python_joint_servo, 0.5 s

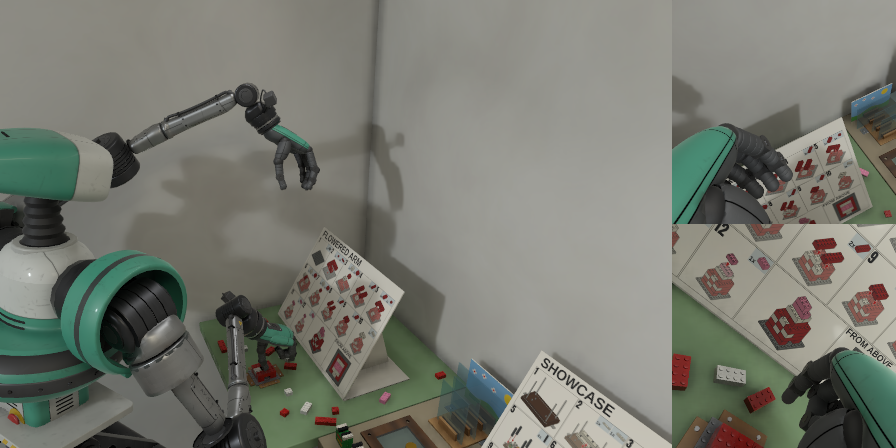R joints 14 30 -32 121 -7 -92 66, 456 -186 45, 6 -1 -100, 87 -48 6, 37, tips 15 11 124, 15 83 125, 7 44 74, -10 41 66, -22 39 59. L joints 125 -11 -81 36 111 -79 26, 511 -198 498, -28 -22 -94, -82 57 11, 45, tips 15 -17 124, 21 -77 125, 4 -77 125, -13 -77 122, -28 -80 109. Torso joints 267. Base. Camera -427 -862 878, 79 47 -38, 52 -85 3
right.servo_j([0.248, 0.524, -0.561, 2.108, -0.115, -1.614, 1.144])
right.gripper.move(0.037)
right.move_thumb(0.015, 0.011, 0.124)
right.move_index(0.015, 0.083, 0.125)
right.move_middle(0.007, 0.044, 0.074)
right.move_ring(-0.010, 0.041, 0.066)
right.move_little(-0.022, 0.039, 0.059)
left.servo_j([2.177, -0.198, -1.420, 0.622, 1.945, -1.373, 0.454])
left.gripper.move(0.045)
left.move_thumb(0.015, -0.017, 0.124)
left.move_index(0.021, -0.077, 0.125)
left.move_middle(0.004, -0.077, 0.125)
left.move_ring(-0.013, -0.077, 0.122)
left.move_little(-0.028, -0.080, 0.109)
torso.move(0.267)
base.move(0.000, 0.000, 0.000)

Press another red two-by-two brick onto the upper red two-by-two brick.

right.servo_j([0.258, 0.525, -0.555, 2.134, -0.117, -1.640, 1.132])
right.gripper.move(0.038)
right.move_thumb(0.015, 0.011, 0.125)
right.move_middle(0.007, 0.044, 0.073)
right.move_little(-0.021, 0.039, 0.059)
left.move_index(0.021, -0.078, 0.125)
left.move_little(-0.028, -0.079, 0.109)
